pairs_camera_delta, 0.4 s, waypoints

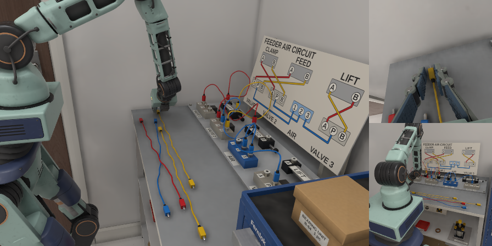R -117 -66 1248, -23 23 95, 96 -9 25, 20. Base. Camera 504, 2 -90 -43

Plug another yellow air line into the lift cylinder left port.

position x=-1 y=+4 z=+7 rotation rx=+0.0 ry=+0.3 rz=-0.1 grip=-20 | base forward=+0 left=+0 turn_left=+0.0
